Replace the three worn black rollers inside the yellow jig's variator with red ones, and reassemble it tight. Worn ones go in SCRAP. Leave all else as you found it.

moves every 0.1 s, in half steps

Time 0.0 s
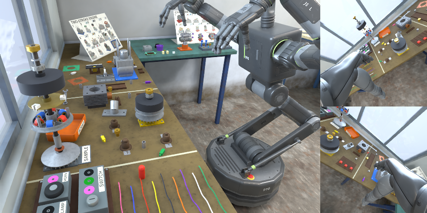C530 R514558550500600500403500474096t515488623i521606624m504606625r487607622l472604602e548541629 L556556439500600500596500526096t515512623i521394624m504394625r487393622l472396602e637556422

R501498503 L501498503
hold
Li501500500r500511501l500502501
Li502500500m501500500r500542494l502524507
Li502500500m502500500r502563467l506554496
Lr503551448l507561468
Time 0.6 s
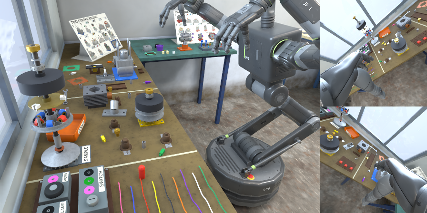C530 R514558550501600500403501474096t515488623i521606624m504606625r487607622l472604602e548541629 L556556439500600500596500526096t515512623i523395624m505394625r488437613l474423609e637556422

Ll505539455
Ll501511465
Ll500499484
Lr500499495l500499494
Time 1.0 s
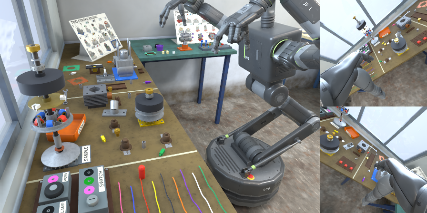C530 R514558550500600500403501474096t515488623i521606624m504606625r487607622l472604602e548541629 L556556439500600500596500526096t515512623i523394624m506394625r490461571l478461563e637556422

Rm500498500 Ll501500497
Ri498500500m500481499r500489501l500498501
Ri496500500m500456485r500458494l502476507
Ri495500500m502445462r502437467l506446496
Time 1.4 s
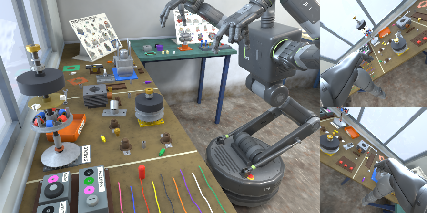C530 R514558550501600500403501474092t515488623i519606624m504584623r487590622l472598605e548541629 L556556439500600500596500526096t515512623i523394624m506394625r490460566l479461560e637556422

Rm502459456r503449447l507439468
Ri498500500m502482469r502477457l505461455
Rl501489465
Rm500499494r500500496l500500486
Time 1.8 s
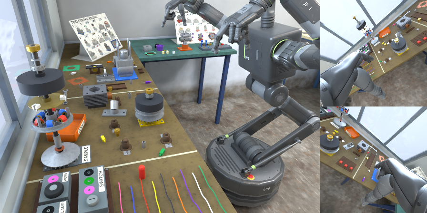C530 R514558550500600500403501474072t515488623i516605624m506544579r490540571l479538566e548541629 L556556439500600500596500526096t515512623i523394624m506394625r490460566l479461560e637556422

Rm500500495r500500498l500502495
Rr500500498l500501497 B503501501
Rr500500498 B510504504
Rr500500498l501500498 B521508508
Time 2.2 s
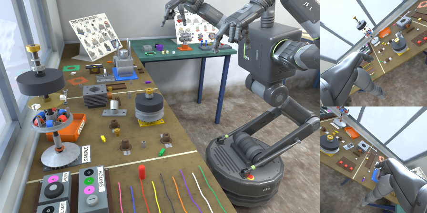C530 R514558549500600500404500473072t515488623i515605624m506544574r490540569l478539561e546541628 L556555439500600500596500527096t515512623i523394624m506394625r490460566l479461560e636556421

Rr500500498 B531512512
B540515515
Rr500501499 B548518518
Rr500501499 B554521520
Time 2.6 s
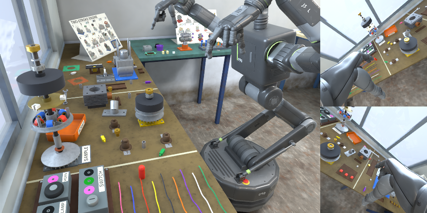C530 R500558533500600500405500469072t515488623i515605624m506544574r490540567l479539560e529541613 L547556424500600500595500531096t515512623i523394624m506394625r490460566l479461560e628556410

L500498500 B557523522
B559523523
B560523523
B558522522
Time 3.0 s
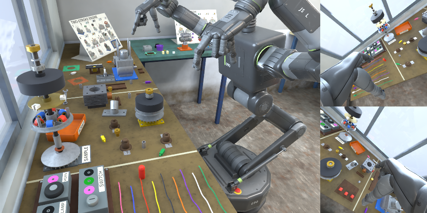C530 R480558506501600501407501463072t515488623i515605624m506544574r490540566l479539560e504541588 L534556401500600500593500537096t515512623i523394624m506394625r490460566l479461560e616556393

B555521520
B550519519
B543517516
B534513513
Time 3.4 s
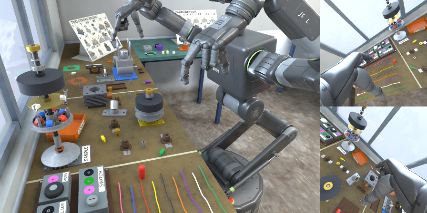C530 R464558482501600501409501458072t515488623i515605624m506544574r490540566l479539560e484541566 L524556380500600500591499542096t515512623i523394624m506394625r490460566l479461560e607556377

B525509510
B515506506
hold
hold
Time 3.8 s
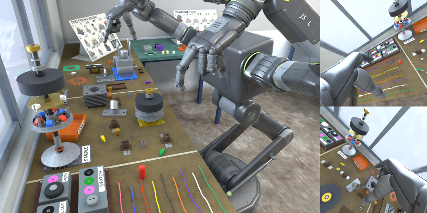C530 R459558474501600501410501456072t515488623i515605624m506544574r490540566l479539560e478541559 L522556373500600500590500544096t515512623i523394624m506394625r490460566l479461560e605556372

hold
hold
hold
hold
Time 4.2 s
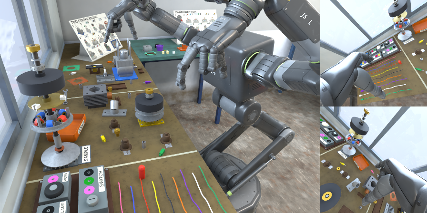C530 R460558475500600500410501456072t515488623i515605624m506544574r490540566l479539560e478541558 L522556374500600500590500544096t515512623i523394624m506394625r490460566l479461560e604556372

hold
hold
R502498504 L502496504
E492511
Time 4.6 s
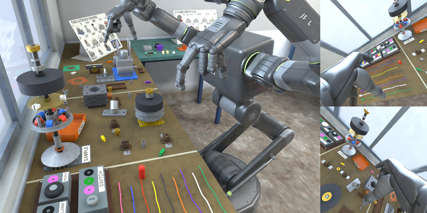C530 R460558475500600500410501456072t515488623i515605624m506544574r490540566l479539560e478541558 L522556374500600500590500544096t515512623i523394624m506394625r490460566l479461560e604556372

E477533
E463553
E461557
E472540
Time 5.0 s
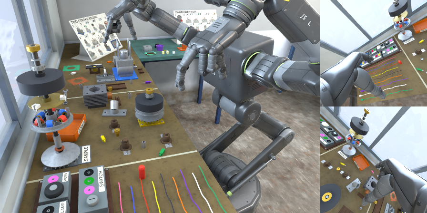C530 R460558474500600500410501456072t515488623i515605624m506544574r490540566l479539560e478541558 L522556373500600500590500544096t515512623i523394624m506394625r490460566l479461560e604556372

hold
hold
hold
hold
hold
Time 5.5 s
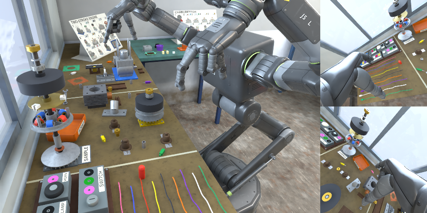C530 R460558474500600500410501456072t515488623i515605624m506544574r490540566l479539560e478541558 L522556374500600500590500544096t515512623i523394624m506394625r490460566l479461560e604556372

hold
R502502512500498500500t500503501i500497501 L497500512500508500500t500497501i501506501m500503500
R504508521500496500500t500509501i500492501 L494506524500518500500t500491501i501512501m500509500
R508520538500492500500t500511501i500489501 L486514542500536500500t500488501i500514501m500512500
R511532555500488500500t500511500i500488500 L479520559500554500500t500489500i500512500m500512500
